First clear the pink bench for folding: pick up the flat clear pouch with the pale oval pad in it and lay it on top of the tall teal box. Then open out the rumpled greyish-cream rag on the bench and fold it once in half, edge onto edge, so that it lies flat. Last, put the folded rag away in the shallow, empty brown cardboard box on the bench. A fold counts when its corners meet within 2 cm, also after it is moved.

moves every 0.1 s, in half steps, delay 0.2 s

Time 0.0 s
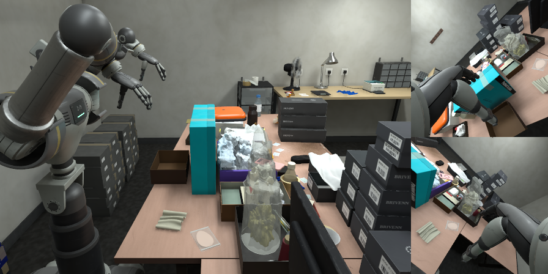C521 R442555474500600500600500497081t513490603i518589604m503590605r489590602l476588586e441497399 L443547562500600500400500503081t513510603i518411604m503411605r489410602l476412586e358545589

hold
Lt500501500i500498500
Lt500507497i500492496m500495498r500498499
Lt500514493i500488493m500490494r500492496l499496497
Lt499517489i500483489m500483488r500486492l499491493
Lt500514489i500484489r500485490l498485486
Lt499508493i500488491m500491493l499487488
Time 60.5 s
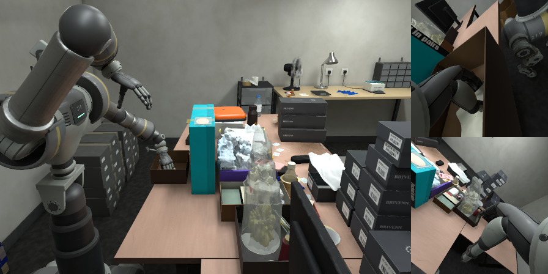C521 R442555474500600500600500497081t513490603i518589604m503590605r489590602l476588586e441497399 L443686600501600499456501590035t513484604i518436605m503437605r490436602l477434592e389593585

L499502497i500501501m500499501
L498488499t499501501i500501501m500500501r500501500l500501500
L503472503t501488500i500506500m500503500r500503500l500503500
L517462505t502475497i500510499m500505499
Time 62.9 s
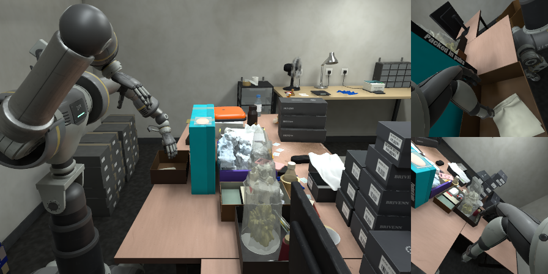C521 R442555474500600500600500497081t513490603i518589604m503590605r489590602l476588586e441497399 L449655598500600500456500590064t512499605i518422605m503422606r490422602l477420590e396555594

L470434463e463426495
L471448466e470444494
L482470477e481464494
L493488491e490488498
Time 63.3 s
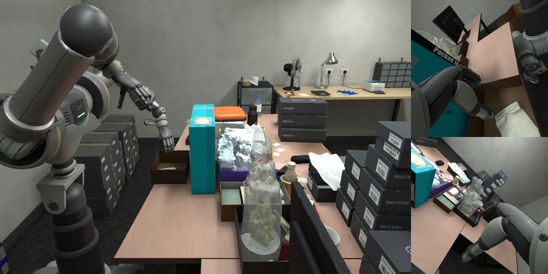C521 R442555474500600500600500497081t513490603i518589604m503590605r489590602l476588586e441497399 L445644593500600500456500590065t512500605i518422605m503421606r490422602l477420590e390543594

Le494498500
hold
hold
hold
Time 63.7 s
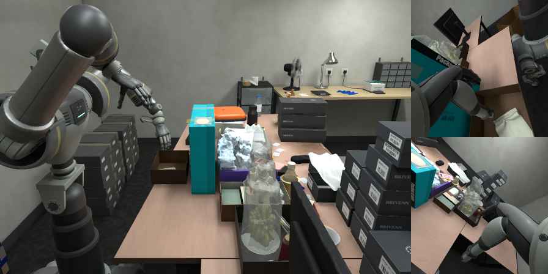C521 R442555474500600500600500497081t513490603i518589604m503590605r489590602l476588586e441497399 L442640590500600500456500590066t512500605i518422605m503421606r490421602l477420590e387538593

hold
hold
hold
hold
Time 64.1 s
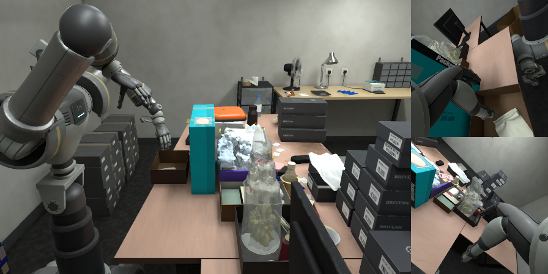C521 R442555474500600500600500497081t513490603i518589604m503590605r489590602l476588586e441497399 L442640590500600500456500590066t512500605i518422605m503421606r490422602l477420590e387538593

hold
hold
hold
hold
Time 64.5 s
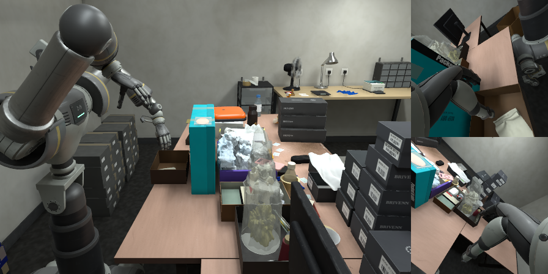C521 R442555474500600500600500497081t513490603i518589604m503590605r489590602l476588586e441497399 L442640590500600500456500590066t512500605i518422605m503421606r490421602l477420590e387538593

done
